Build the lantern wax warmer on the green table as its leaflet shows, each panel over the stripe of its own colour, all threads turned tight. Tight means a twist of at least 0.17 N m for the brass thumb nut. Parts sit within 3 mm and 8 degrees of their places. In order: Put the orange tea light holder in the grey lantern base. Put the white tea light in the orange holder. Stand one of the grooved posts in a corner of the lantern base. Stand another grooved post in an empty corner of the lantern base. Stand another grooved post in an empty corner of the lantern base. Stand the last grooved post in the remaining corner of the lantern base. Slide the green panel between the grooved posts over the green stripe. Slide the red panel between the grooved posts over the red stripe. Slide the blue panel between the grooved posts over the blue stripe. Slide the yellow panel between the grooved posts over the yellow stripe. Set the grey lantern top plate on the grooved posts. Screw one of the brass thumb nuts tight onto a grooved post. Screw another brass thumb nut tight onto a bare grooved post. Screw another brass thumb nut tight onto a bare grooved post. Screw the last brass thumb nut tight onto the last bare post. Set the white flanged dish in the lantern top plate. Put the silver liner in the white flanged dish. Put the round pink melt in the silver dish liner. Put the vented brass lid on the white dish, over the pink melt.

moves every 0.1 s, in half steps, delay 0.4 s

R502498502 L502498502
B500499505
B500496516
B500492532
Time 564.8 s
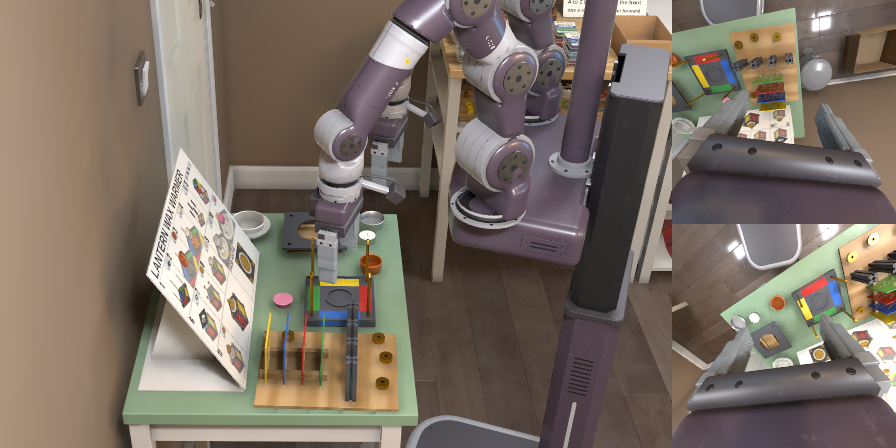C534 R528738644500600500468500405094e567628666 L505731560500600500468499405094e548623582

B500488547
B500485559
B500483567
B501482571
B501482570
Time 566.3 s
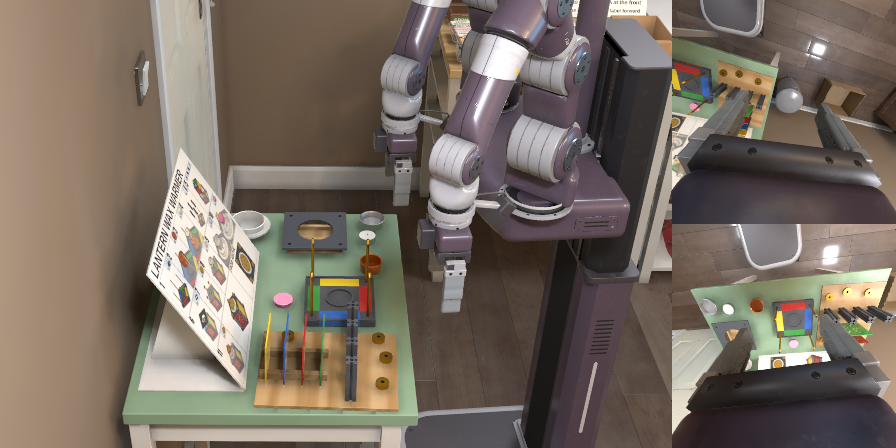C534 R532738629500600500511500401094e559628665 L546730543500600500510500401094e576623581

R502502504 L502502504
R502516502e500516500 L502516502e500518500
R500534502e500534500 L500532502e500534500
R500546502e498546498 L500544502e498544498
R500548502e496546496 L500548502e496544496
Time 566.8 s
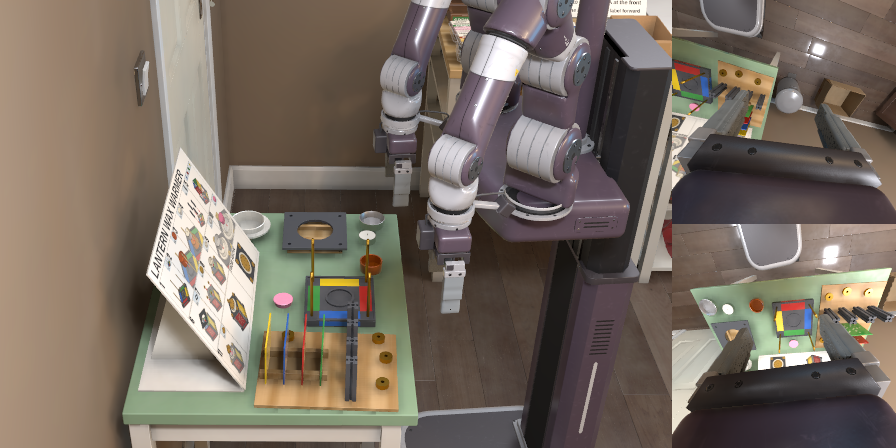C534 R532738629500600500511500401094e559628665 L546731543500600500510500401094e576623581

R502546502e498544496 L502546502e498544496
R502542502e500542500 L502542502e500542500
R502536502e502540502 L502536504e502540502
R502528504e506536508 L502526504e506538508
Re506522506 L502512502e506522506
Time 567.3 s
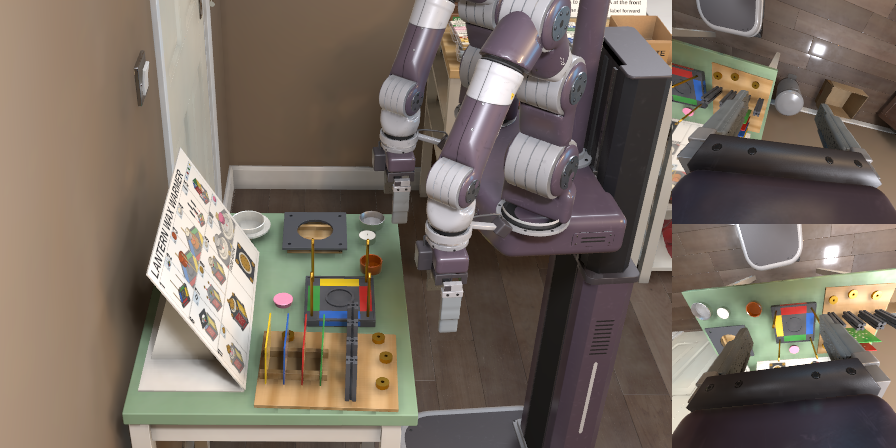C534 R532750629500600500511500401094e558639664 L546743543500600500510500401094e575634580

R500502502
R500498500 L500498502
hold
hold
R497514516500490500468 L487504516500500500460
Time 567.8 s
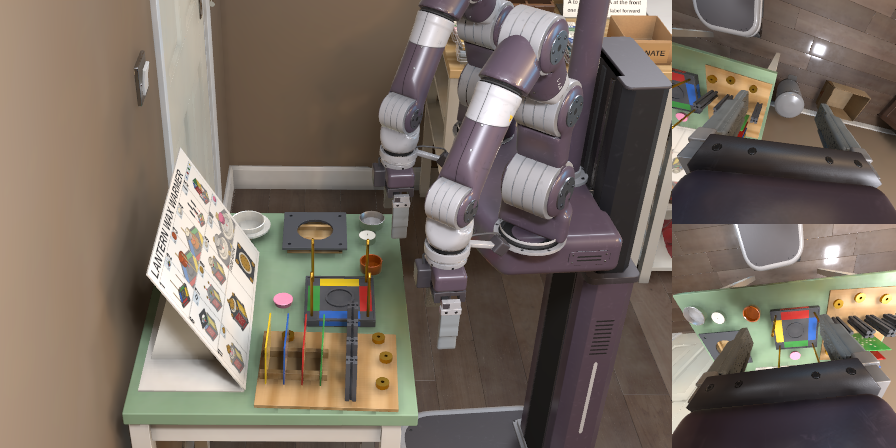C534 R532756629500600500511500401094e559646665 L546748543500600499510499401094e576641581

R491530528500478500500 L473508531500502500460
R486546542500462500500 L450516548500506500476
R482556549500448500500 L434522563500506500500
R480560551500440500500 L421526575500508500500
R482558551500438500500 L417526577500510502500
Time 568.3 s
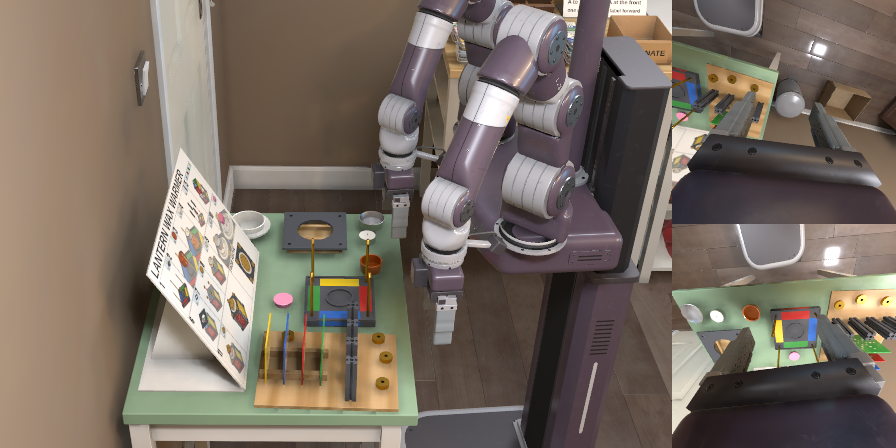C534 R531759631500600500518500402062e557647664 L543750546500600500510500400054e574641581

R484558551500436500500 L421526575502508502500
R484560551500436502500 L429524569502506502500
R484560547500440502500 L446518554502506502500
R486558544500448502500 L465510537
R491550530500464502500 L483504519
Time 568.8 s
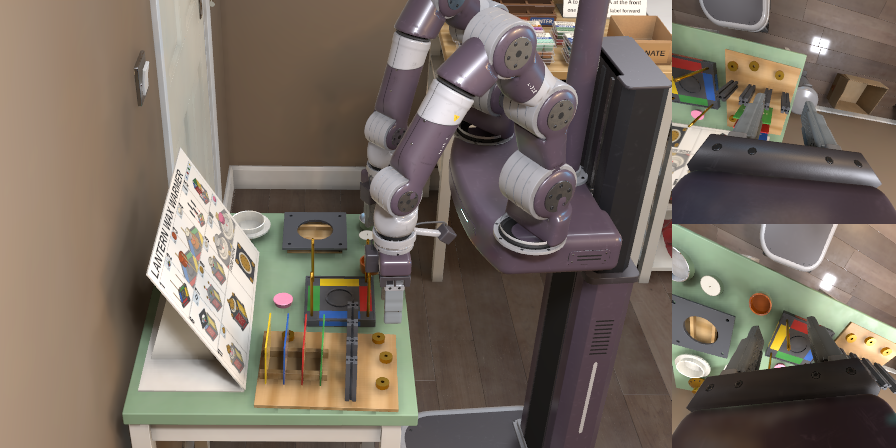C534 R526775644501600500566499425062e546654663 L523756564501600499502499400052e561645585

R497540516500480500500
R502522506500492500500
hold
R500500502
hold
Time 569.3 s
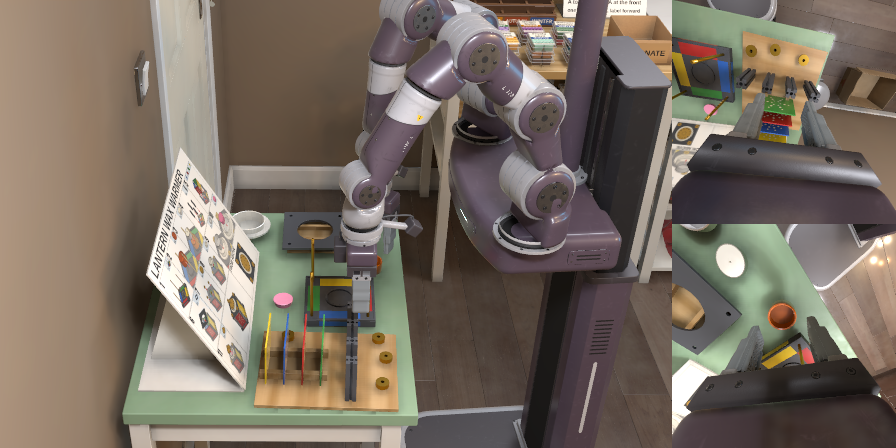C534 R522790653501600500590499457062e535665662 L514759572500600500500500400052e555648587

hold
hold
hold
R504496502 L504496502
hold
hold
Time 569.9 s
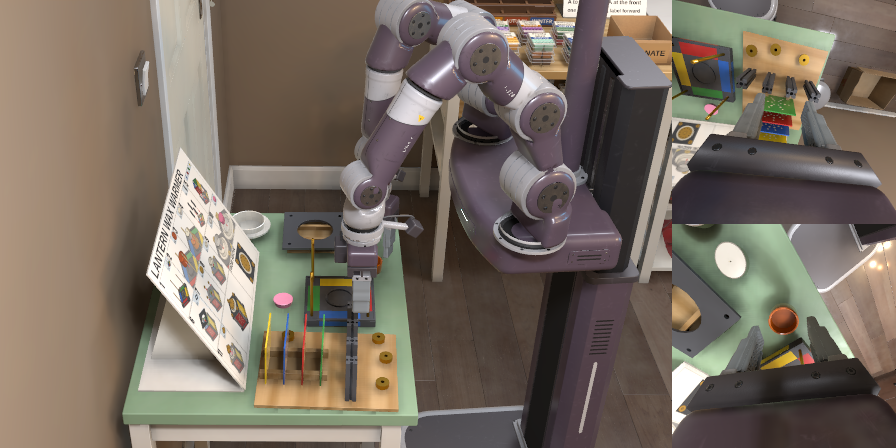C534 R522791653500600500591500458062e534666662 L514759572500600500500500400052e555648587

hold
R500520500
R498540500500498502500
R498546500
R502540502
R502524502500500500500
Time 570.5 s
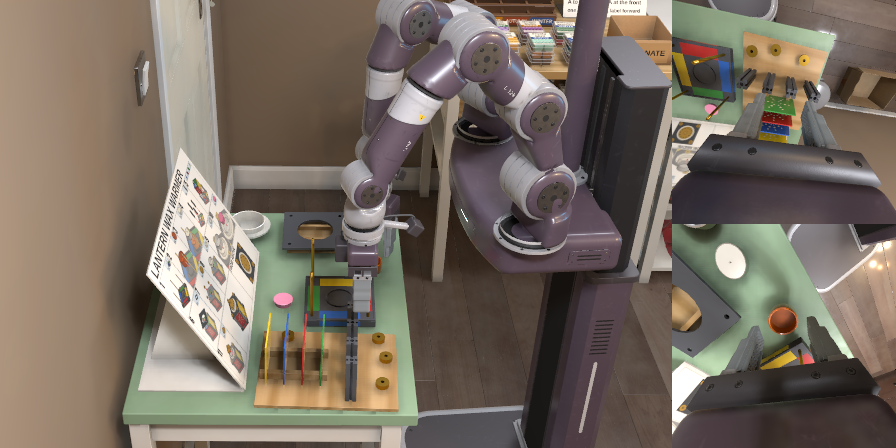C534 R522791653500600500591500457062e534665662 L515759572500600500500500400052e555648587

hold
hold
R504498502500500500480
hold
hold
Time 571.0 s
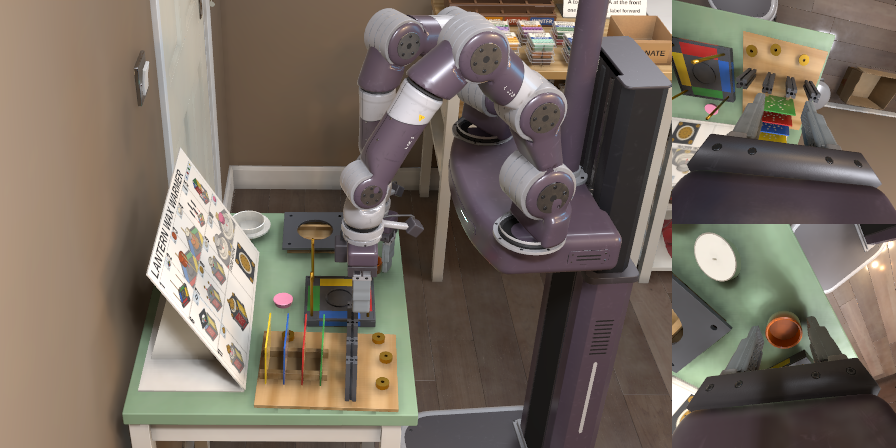C534 R522801653500600500591500458062e529675658 L515759572500600500500500400052e555647587

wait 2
R500498500500500502494
hold
R502498502500500500500
hold
R502496502
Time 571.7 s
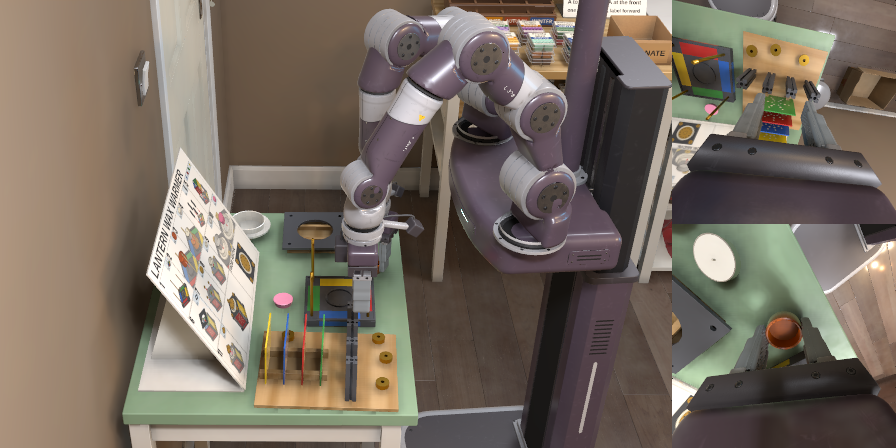C534 R522801653500600500591500458047e529675658 L515759572500600500500500400052e555648587

R502480500
R500460500
R496432494
R494408488
R493394482
R489390478
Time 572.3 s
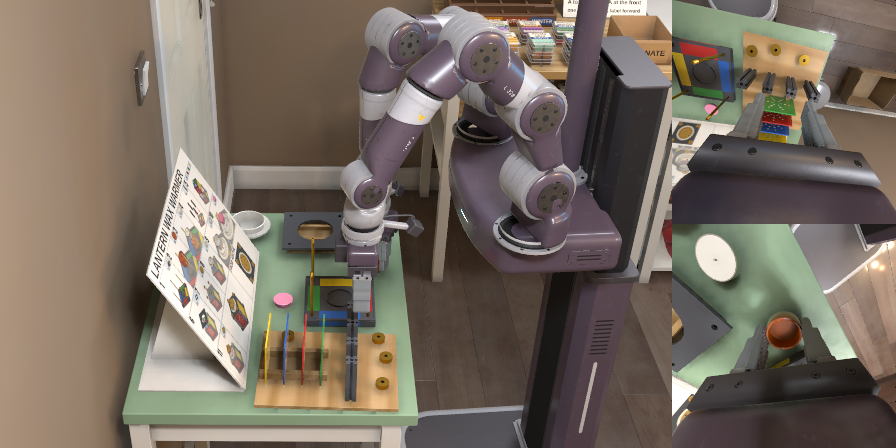C534 R522798653500600500591500458047e531671660 L514759572500600500500500400052e555648587

R487402475
R485420471
R478448455
R470474439
R467510433
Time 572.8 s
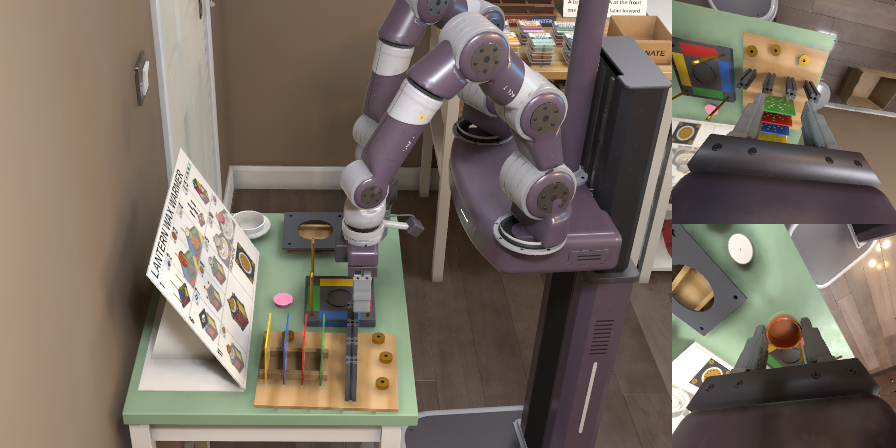C534 R520775649499600500591500458047e543655666 L515759572500600500500500400052e555648587

R468538435
R472566443
R476584451
R480590457
R483586463
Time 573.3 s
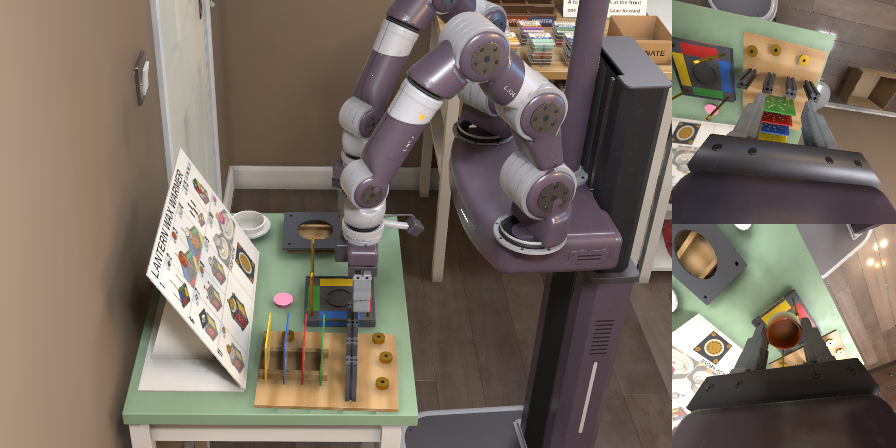C534 R514764636501600501591500458047e545653664 L515759572500600500500500400052e555648587

R489570476
R496548490
R500524498
hold
hold
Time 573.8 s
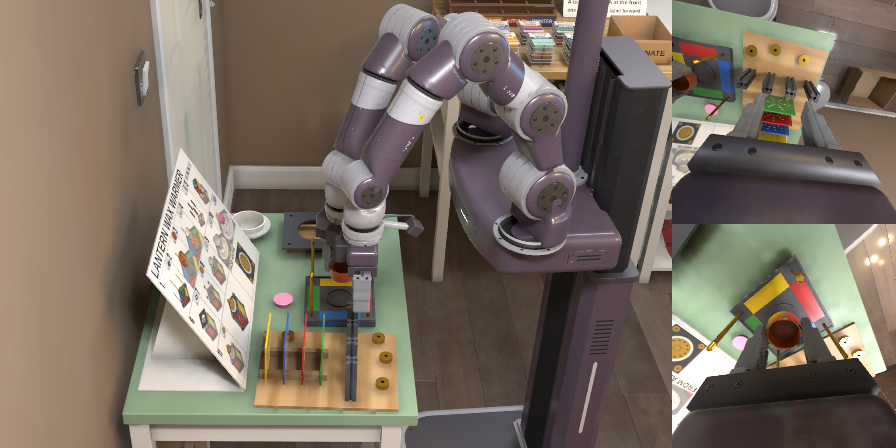C534 R506787622501600501591500458047e533674649 L515759572500600500500500400052e555647587

hold
R502502504
R502506504
R500508504
R500508504
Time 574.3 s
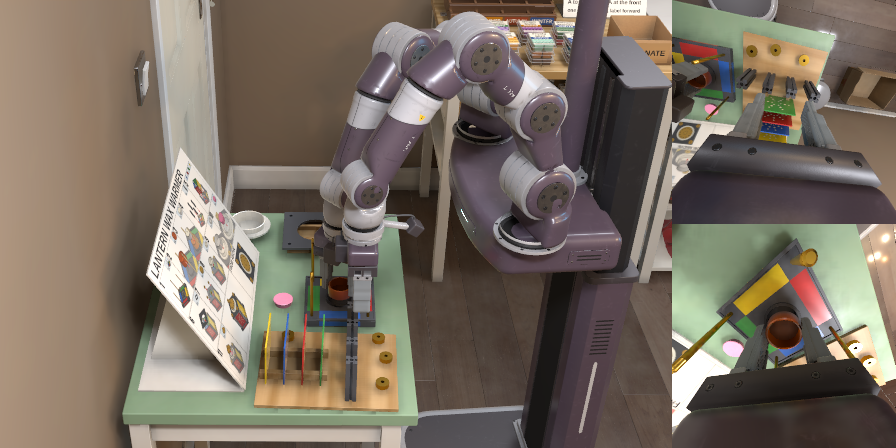C534 R506792621500600500591500458047e533676648 L515759572500600500500500400052e555647587

R502508504
R502508502
R502506502
R502506502
R502506502
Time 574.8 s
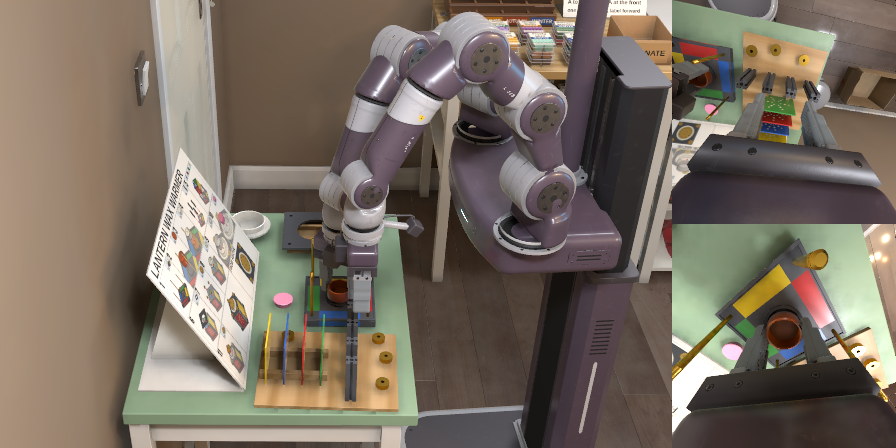C534 R506794622500600500591500458047e532678647 L515759572500600500500500400052e555647587

R502506502
R502498502
hold
hold
hold
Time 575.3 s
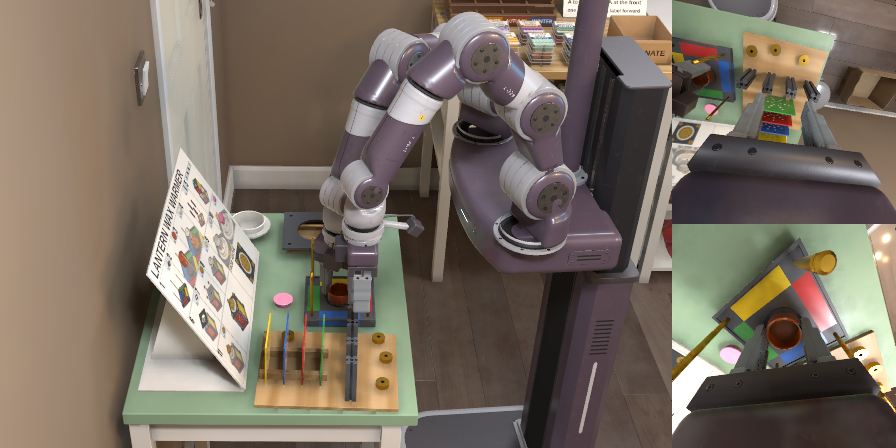C534 R506796622500600500591500458047e531679647 L515759572500600500500500400052e555647587

hold
hold
R500498500500500500510
R500498500500500500508
hold
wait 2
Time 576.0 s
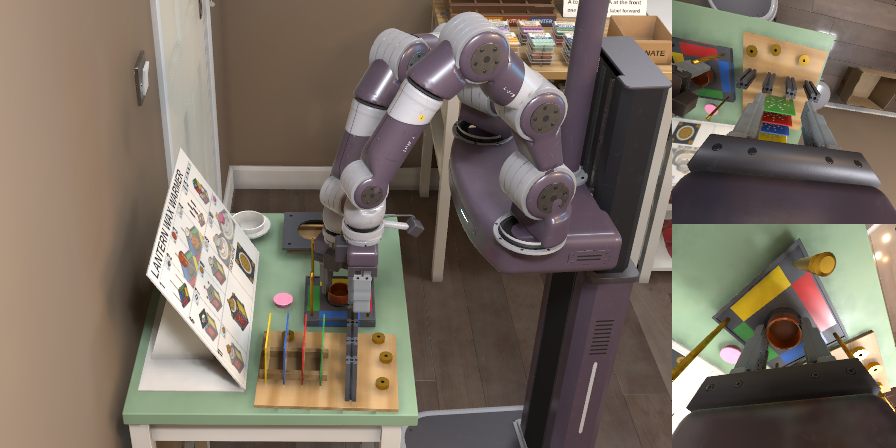C534 R506796622500600500591500458048e531679647 L515759572500600500500500400052e555647587

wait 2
R502480502
R502458504
R501440518500496500500
R503432536500494500493 L502498506
R500422558500492500500 L503498522500498500500
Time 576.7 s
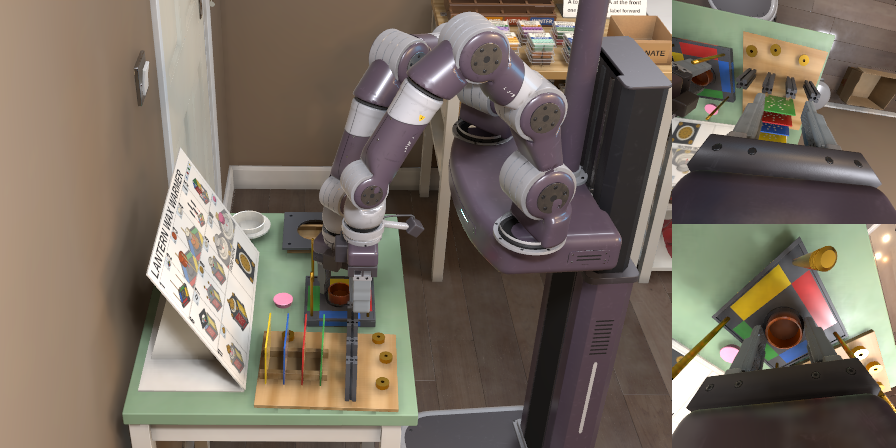C534 R506796622500600500591500458055e532678647 L515759572500600500500500400052e555648587

R499418576500490500500 L504498542500496500500
R500420592502488500500 L505496570500490500500
R502430602502486498500 L506498594500486500500
R502452614502486498500 L508498610500484500500
R499478620502484500500 L507498618500480500500
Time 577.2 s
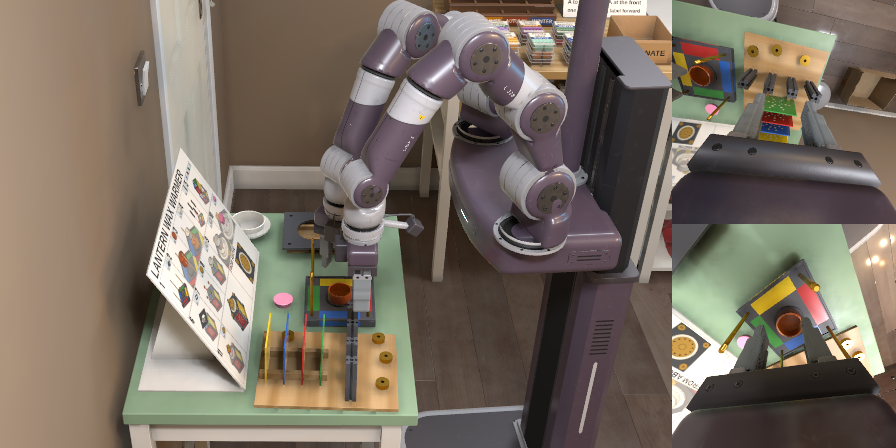C534 R506778630499600499593500463048e537662659 L515759575500600500501500400052e556647589

R499498624502484500500 L507500620500478500500
R499510626502484500500 L507500620502478500500
R501520624502484500500 L507500620504476500500
R501526622502484500500 L507504620504474500500
R501528622504484500500 L509514618502474500500
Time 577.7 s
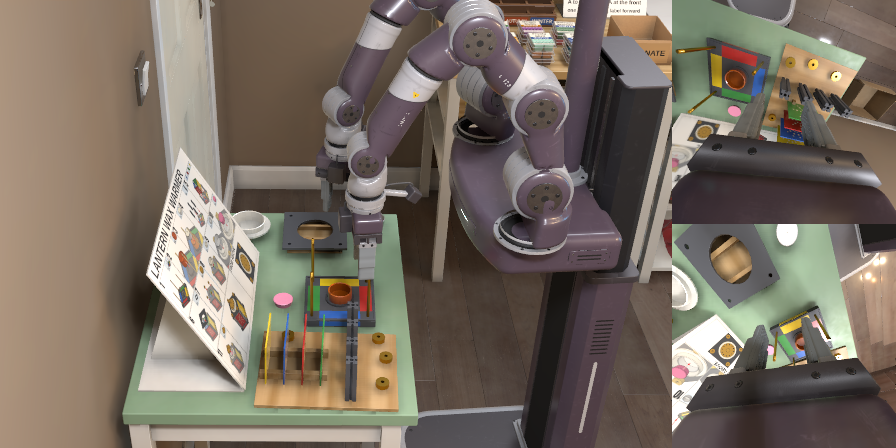C534 R505766659499600499597500476048e541651678 L516759602500600498516498401052e557646603

R501528622504484500500 L510524614502474500500
R501528622502486500500 L508538612502474500500
R501528622502486500500 L508548608504476500500
R500526616504488500500 L506556604504478500500
R502524604504490500500 L506562600504478502500
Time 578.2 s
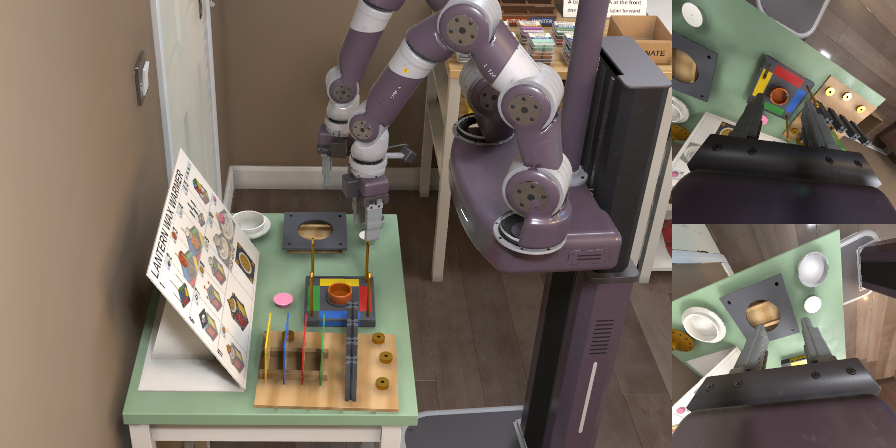C534 R505772691500600499600500490048e536653695 L518762633500600498538498407052e555649618

R503518578 L508566596502478502500
R502512554504496502500 L508564592502480500500
R501504528 L507558580504484500500
R502500508502500500500 L506552562504488502500
L503546538502492502500
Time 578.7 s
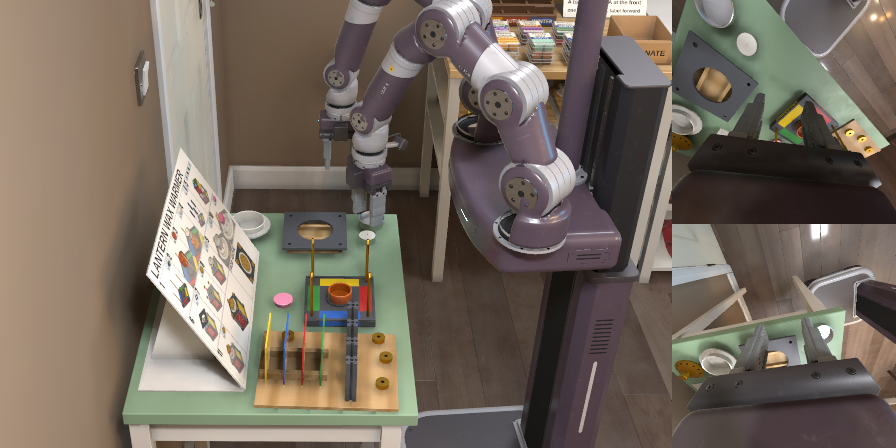C534 R505779721500600499600500501048e533659713 L520776661500600499557499418052e549663638

L501538520502496500500
L502522506
hold
hold
hold
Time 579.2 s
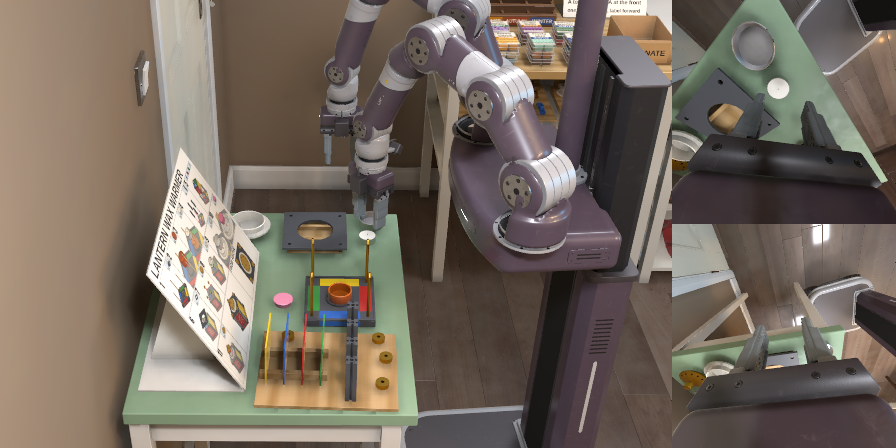C534 R505780726500600500600500502048e533660715 L521790678500600498566499425052e547676650

hold
R502498498
R502498496
hold
L502498496
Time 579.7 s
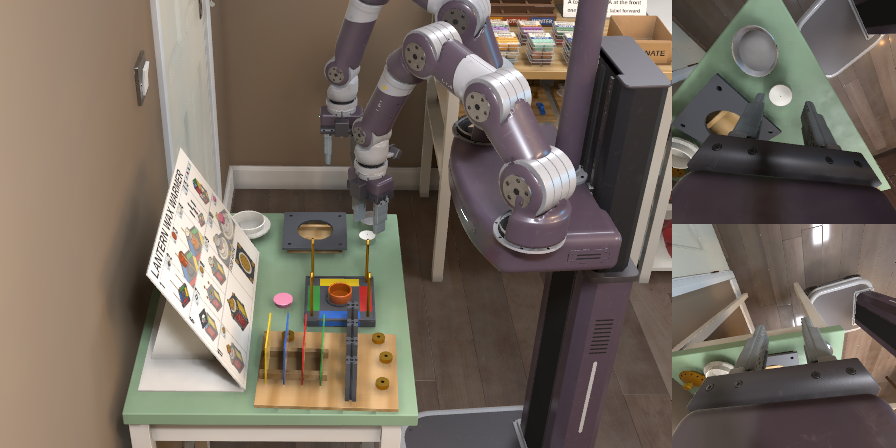C534 R505780726500600500600500502048e533660715 L521792679500600499566499425052e547677650

hold
hold
L498516502
L496534506502500502500
L496540504
L498536502
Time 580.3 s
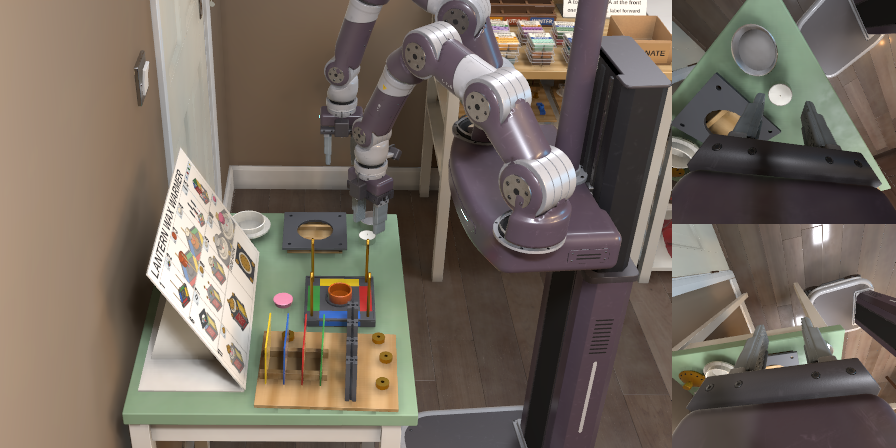C534 R505780726500600500600500502048e533660715 L521792678500600500566499425052e546677650

L502522498
L502506498
hold
L502498498500500500481
hold
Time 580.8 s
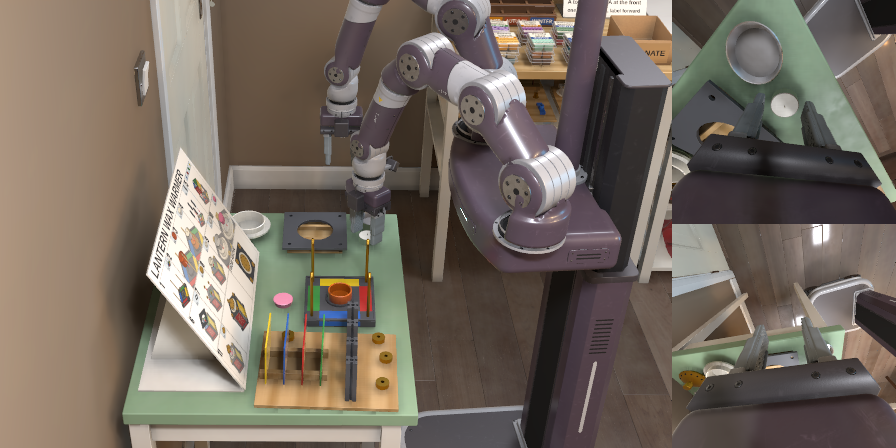C534 R505780726500600500600500502048e533660715 L520801680500600500566500425052e544684653

hold
hold
hold
L502498498500500500495
hold
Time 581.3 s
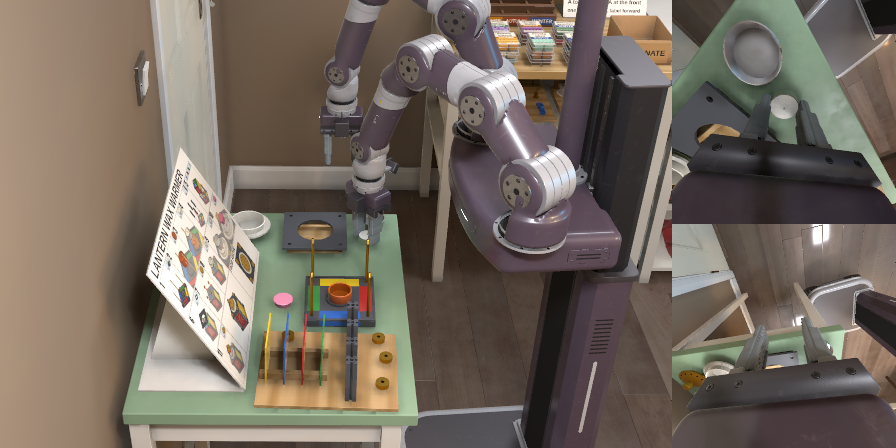C534 R505780726500600500600500502048e533660715 L520801679500600500566500425037e544684653

hold
L502480498
L500460494
L497448478
L494442458
L488434438
L483428421
L481426415
L483426415
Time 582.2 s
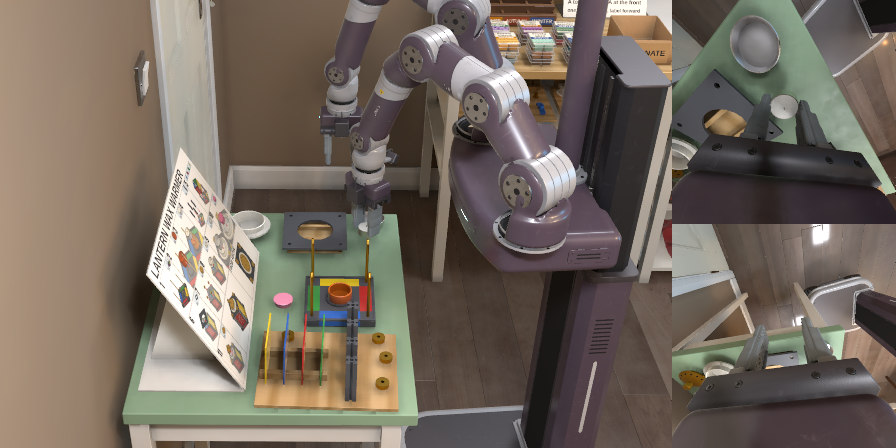C534 R505780726500600500600500502048e533660715 L519791675499600501566501425037e545675648

L483430417
L483438417
L483450417
L483466415
L483498419
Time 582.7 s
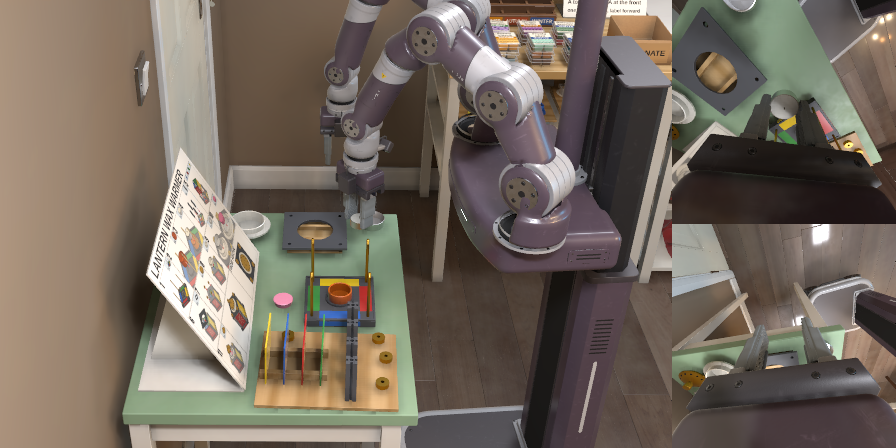C534 R505780726500600500600500502048e533660715 L514772654499600501566501425037e548659630

L485530429
L488552440
L490562448
L492570454500500502500
L494572460
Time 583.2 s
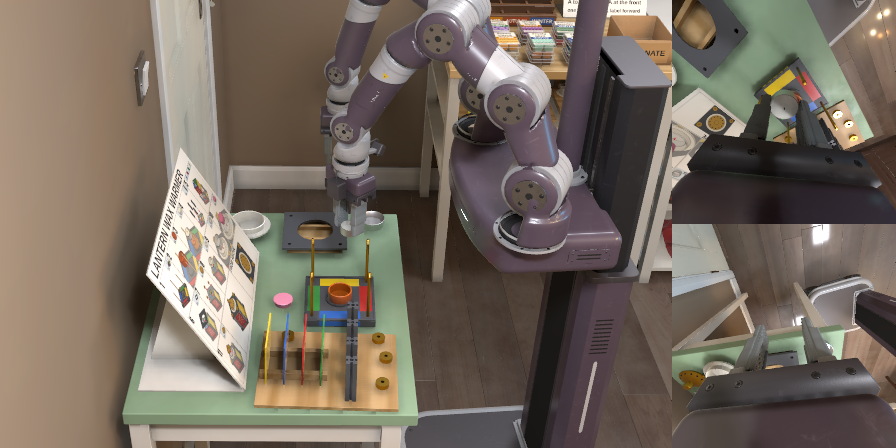C534 R505780726500600500600500502048e533660715 L509767635500600501566500425037e549654619

L497560474
L498544488
L500522494
L502506498
hold
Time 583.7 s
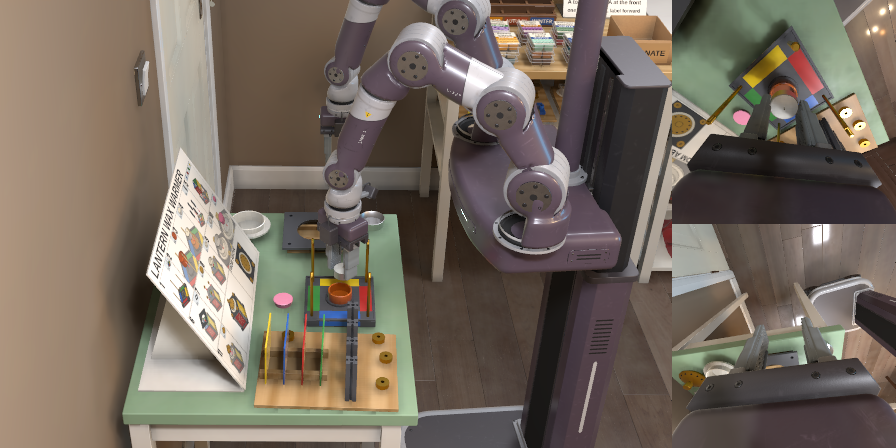C534 R505780726500600500600500502048e533660715 L506786623500600500567500425037e535666615

hold
hold
L498502500
L498504502
L498504502
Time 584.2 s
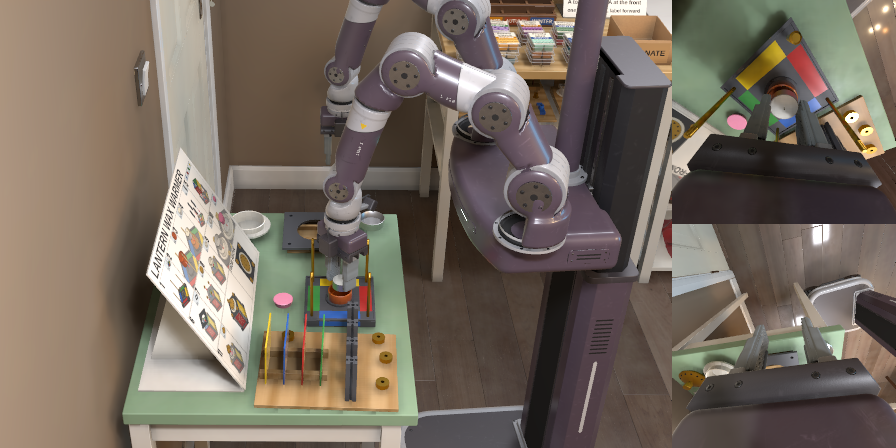C534 R505780726500600500600500502048e533660715 L506789622500600500566500425037e534668615

L500506500
L502508500
L504508498
L502508498
L502506498
L502506498
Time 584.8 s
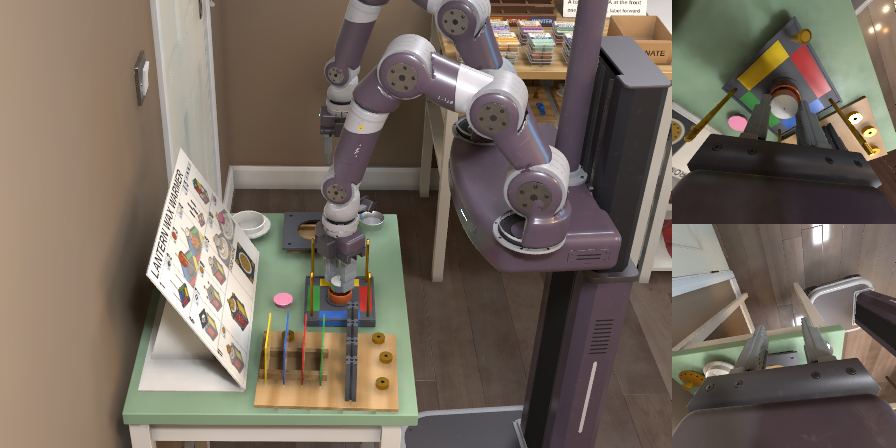C534 R505780726500600500600500502048e533660715 L505791623500600500566500425037e533670616

L502508498
L502508500
L502506500
L502498498
hold
